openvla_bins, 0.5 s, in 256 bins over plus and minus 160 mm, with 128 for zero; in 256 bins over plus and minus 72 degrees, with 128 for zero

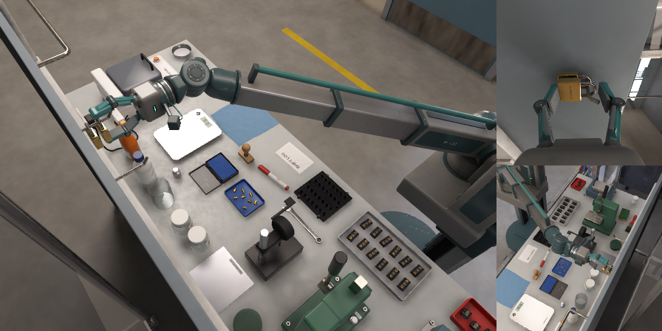R -305 -84 728, -78 52 -35, 0 -56 -83, 66. Base. Camera 1042, 0 -56 -83

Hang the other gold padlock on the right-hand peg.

126 130 127 128 128 128 206 128 128 128
